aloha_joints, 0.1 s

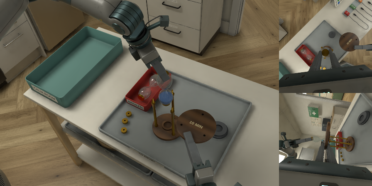R joints 14 16 -19 95 -81 50 17, 616 1 219, 36 93 0, 0 0 -100, 10. L joints 101 42 -104 110 -101 69 -123, 656 187 334, 33 -9 -94, -25 -97 0, 31. Torso joints 858. Base. Camera 309 -376 1015, 27 60 -76, 84 -52 -11
[1.765, 0.729, -1.823, 1.922, -1.771, 1.204, -2.146, 0.24, 0.244, 0.277, -0.336, 1.655, -1.417, 0.864, 0.288, 0.08, 0.858, 0.000, 0.000, 0.000]

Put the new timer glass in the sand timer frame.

[1.667, 0.721, -1.863, 1.915, -1.888, 1.135, -2.104, 0.20, 0.244, 0.277, -0.336, 1.656, -1.416, 0.864, 0.287, 0.00, 0.858, 0.000, 0.000, 0.000]
